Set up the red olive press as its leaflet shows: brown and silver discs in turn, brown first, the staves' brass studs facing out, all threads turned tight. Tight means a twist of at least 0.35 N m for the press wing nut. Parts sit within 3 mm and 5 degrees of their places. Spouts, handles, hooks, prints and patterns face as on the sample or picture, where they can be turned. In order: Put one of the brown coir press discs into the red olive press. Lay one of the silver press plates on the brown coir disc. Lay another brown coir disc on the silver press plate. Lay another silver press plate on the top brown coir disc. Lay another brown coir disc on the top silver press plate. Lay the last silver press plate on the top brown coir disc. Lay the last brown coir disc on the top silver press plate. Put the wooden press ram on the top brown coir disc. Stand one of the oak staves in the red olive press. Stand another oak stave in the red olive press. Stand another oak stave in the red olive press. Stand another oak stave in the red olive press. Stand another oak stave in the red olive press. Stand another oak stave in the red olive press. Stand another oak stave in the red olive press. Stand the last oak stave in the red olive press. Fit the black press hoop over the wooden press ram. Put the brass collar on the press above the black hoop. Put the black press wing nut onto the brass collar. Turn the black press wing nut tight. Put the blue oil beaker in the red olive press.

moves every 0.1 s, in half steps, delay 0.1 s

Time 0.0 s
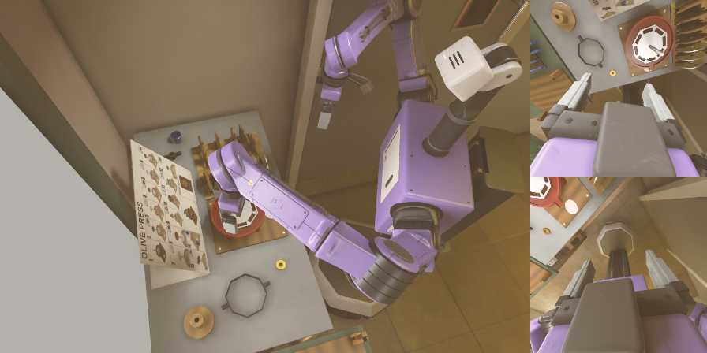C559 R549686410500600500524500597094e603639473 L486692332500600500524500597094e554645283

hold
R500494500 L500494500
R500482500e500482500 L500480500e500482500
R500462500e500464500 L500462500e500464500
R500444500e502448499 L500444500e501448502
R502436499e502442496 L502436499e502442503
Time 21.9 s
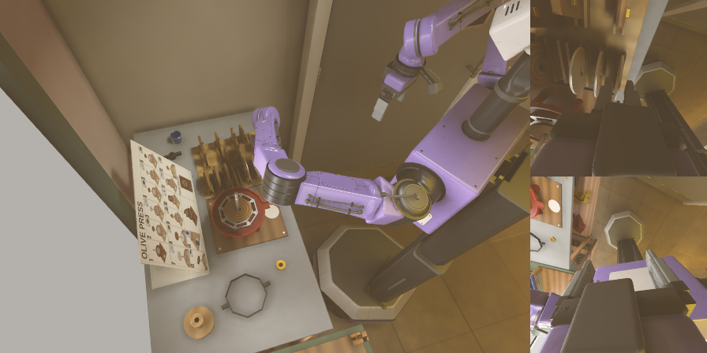C559 R588669401500600500571500571094e658611447 L505755415500600500595500531024e513665339

L500500500
hold
hold
hold
L500482500
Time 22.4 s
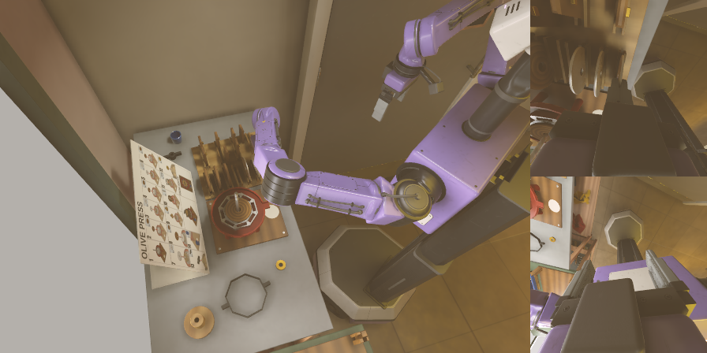C559 R588669401500600500571500571094e658611447 L505755415500600500595500531003e513665339

L500458500
L501422494499500506500
L505398485496500512500e508452471
L509396469492500524500
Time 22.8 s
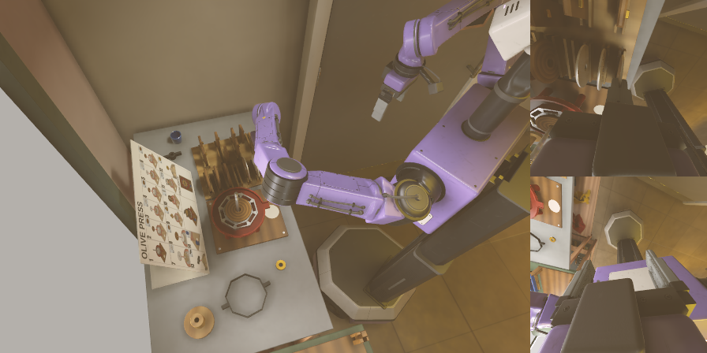C559 R588670401500600500571500571094e658611447 L505744415498600500595502531003e514660336

L512410452488500534500
L513430442486502542500
L514444439484502546500
L511452439485502547500
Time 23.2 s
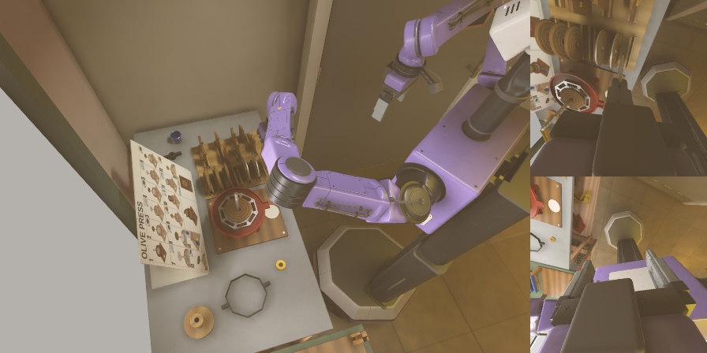C559 R588669401500600500571500571094e658611447 L507732407480598495593521530003e516652332

L506456439485500547500e520454487
L500458436485502547500e520458487
L493460436483502548500e521460492
L485460436483502548500e521460496
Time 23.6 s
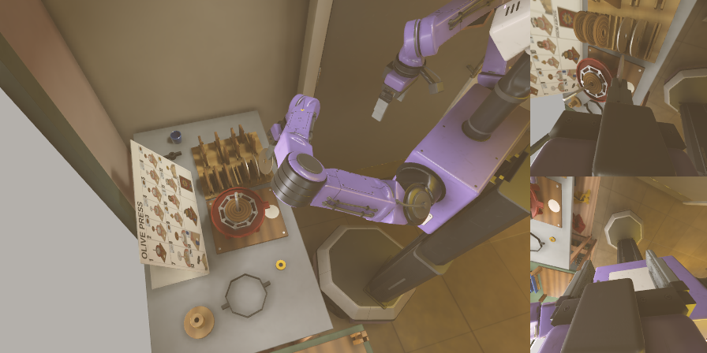C559 R588669401500600500571500571094e658611447 L508725397454588487584548527003e519644328

L480460439485500547500e522460498
L474458441485500547500e522462498
L469458439485500547500e522464498
L464458440484502550500e522468501
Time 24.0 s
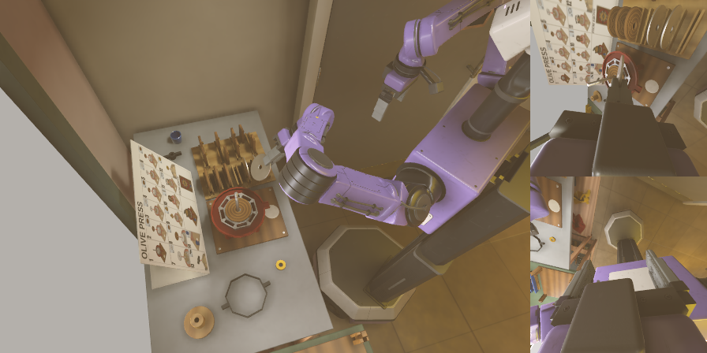C559 R588670401500600500571500571094e658611447 L504718387432571481568570521003e523638327

L462460439484502550500
L458462441484502550500
L457464440485500547500
L455470441485500547500e514478522
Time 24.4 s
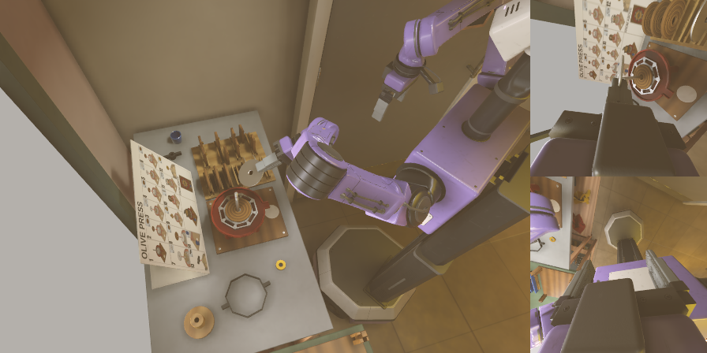C559 R588669401500600500571500571094e658611447 L498712377415547477545588514003e526633327

L458480441485502547500e510486534
L460506445485502547500e500500564
L465530449486502542500e495516589
L476548466490500530500e487530591
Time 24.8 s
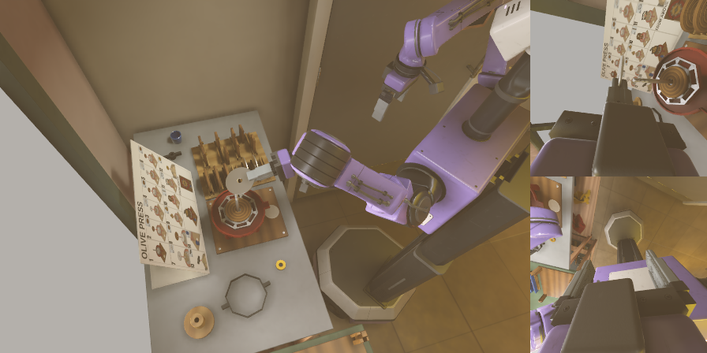C559 R588669400500600500571500571094e658611447 L491710367406521475520598506003e528630332

L487552482
L496538493499500506500
L501520497
hold
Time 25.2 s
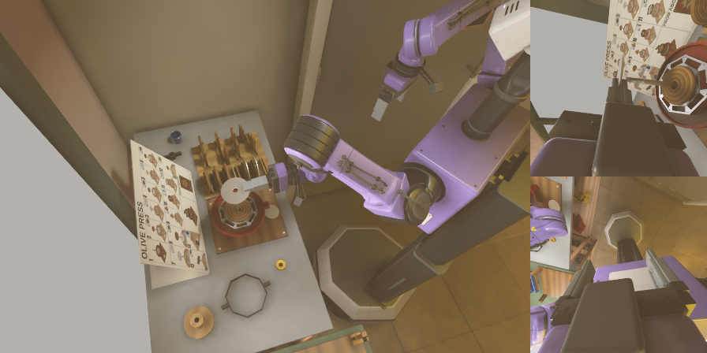C559 R588670401500600500571500571094e658611447 L488718364404511474510599503003e526635345

hold
hold
hold
L498510501
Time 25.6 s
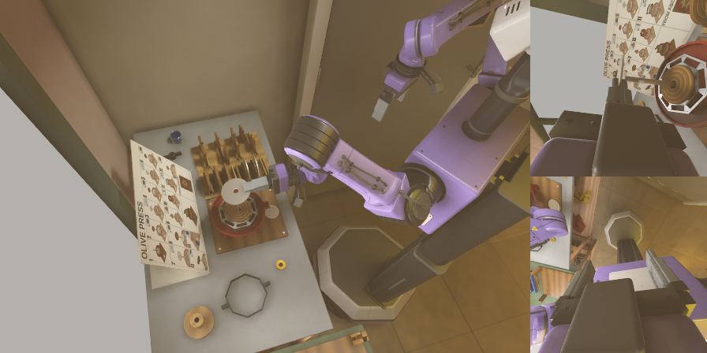C559 R588669401500600500571500571094e658611447 L488718363404511474510599503003e526636346

L500520500
L500534500
L500546500499500498500e486536526
L500568500500500493500e478552521
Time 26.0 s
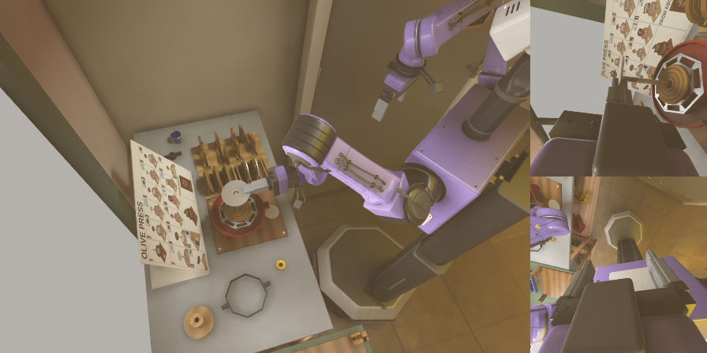C559 R588669401500600500571500571094e658611447 L488722363404511474510599503003e525638348

L500590500503500486500e471564514
L500602500504500483500e470572512
L500602500505502482500e473570510
L503582501e480558510
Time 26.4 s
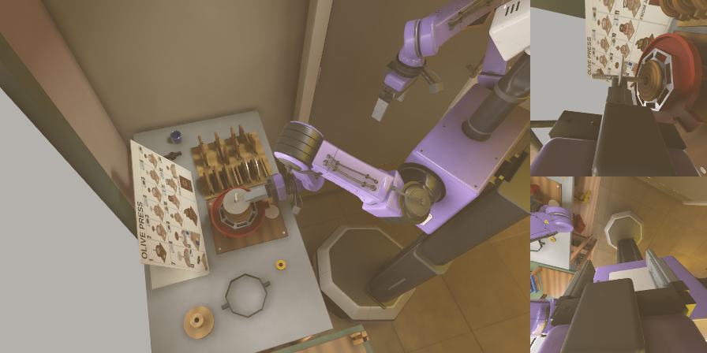C559 R588669401500600500571500571094e658611447 L488736364405517474517598504003e521648352

L506556501e489542512
L506530501
hold
hold
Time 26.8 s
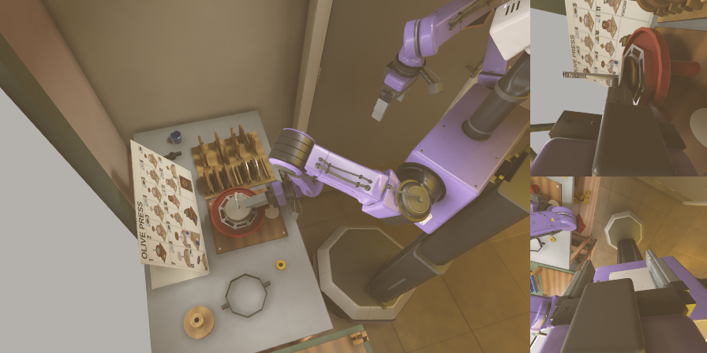C559 R588669401500600500571500571094e658610447 L489746364406522475521598505003e519656354

hold
L500500500502498499510
L500500500500498500506
hold
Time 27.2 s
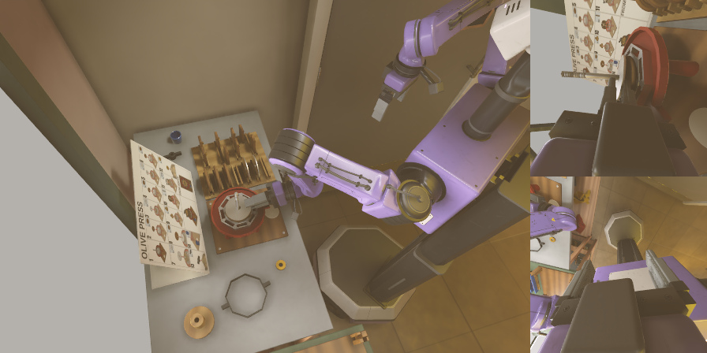C559 R588670401500600500571500571094e658610447 L489746364406522475521598506013e519656354

L500498500500500500500
L503498501
L508498502
L518500505
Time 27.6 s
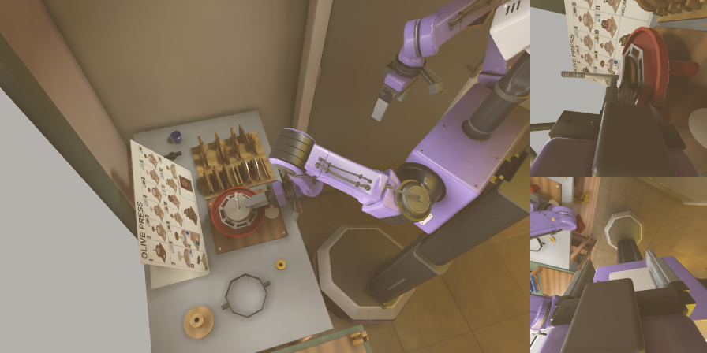C559 R588670401500600500571500571094e658610447 L489746364406522475521598506008e519656354

L525500506
L526500507
L522500505
L515500505
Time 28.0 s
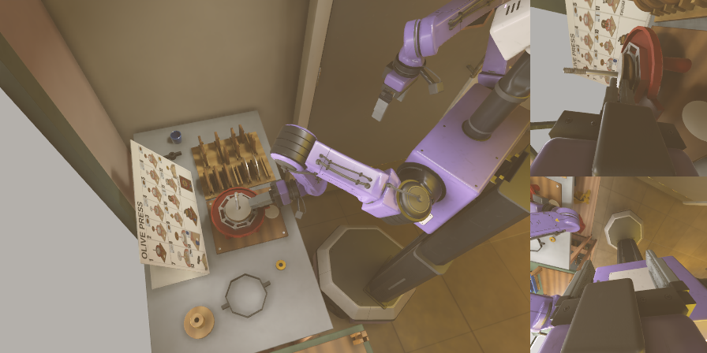C559 R588669401500600500571500571094e658610447 L492746365406522475521598506008e520656357

L515492505e502496503
L517482504
L517468504
L514462503
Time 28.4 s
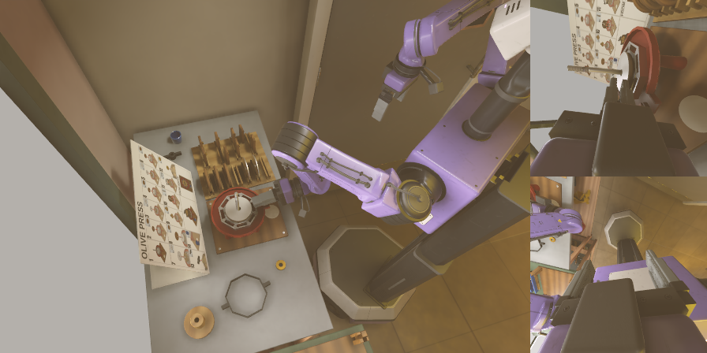C559 R588669401500600500571500571094e658610447 L495744365406522475521598506008e521656358

L508470502
hold
L500494500
hold
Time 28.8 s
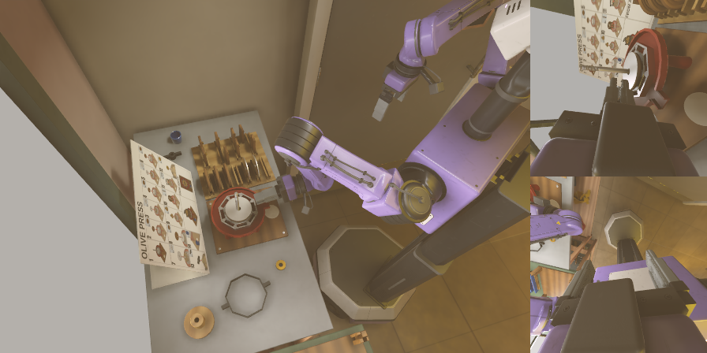C559 R588669401500600500571500571094e658610447 L497740366406522475521598506008e522651358

hold
hold
L491500508502500492500
L482502516504500483500e481496441
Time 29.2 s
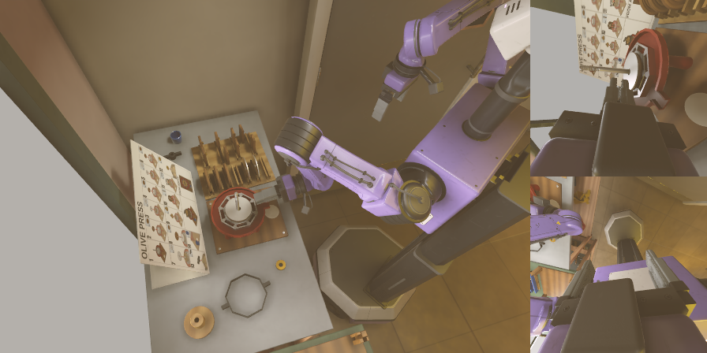C559 R588669401500600500571500571094e658610447 L496740366406522475521598506008e522651358

L469504529508498471500e474494407
L458506538511498465500e476496395
L451506545514498458500e481494387
L447504548514500455500e488500399
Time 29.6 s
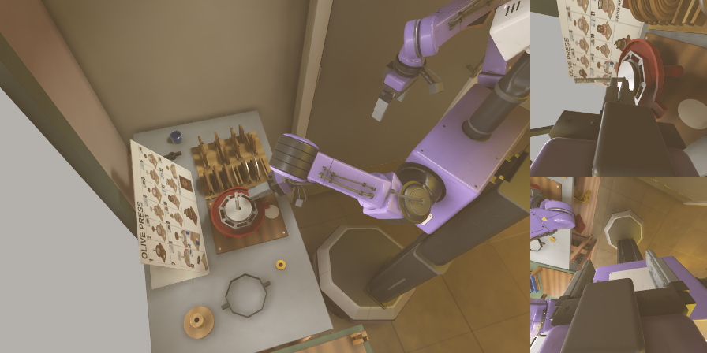C559 R588669401500600500571500571094e658611447 L491740371411538475536593510008e518650346

L448504549514500455500e491506411
L448504549514500455521
L450504548516500454500
L449502547515500453500
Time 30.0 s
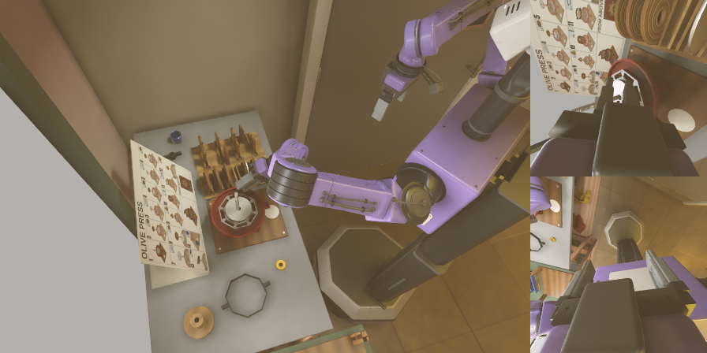C559 R588669401500600500571500571094e658611447 L482741379424561478559579518029e517651330

L449502547515500453500
L449500547513500454500
L451502545514500455500e494520494
L451500543514500455500e492526505
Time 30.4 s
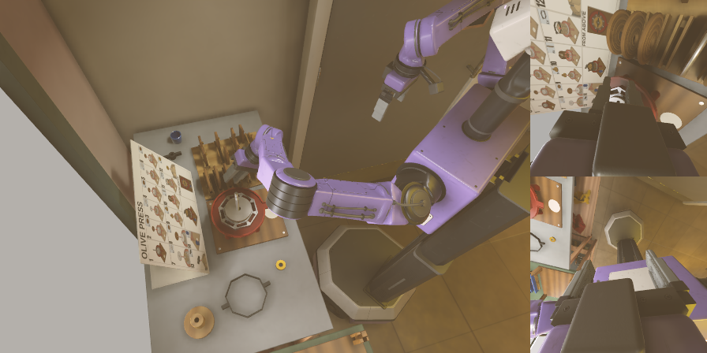C559 R588669401500600500571500571094e658611447 L474742387444581483578558524029e516653325

L450500541516500454500e490530511
L448500538516498454500
L447500531516498454500
L442500525514498455500
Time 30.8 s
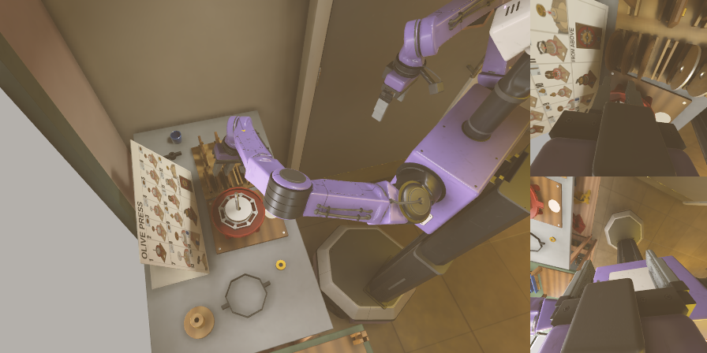C559 R588669401500600500571500571094e658611447 L465742393468594490590533529029e515657327

L441504519514500455500
L442510513513500456500
L456520509510500468500
L473526505508500479500
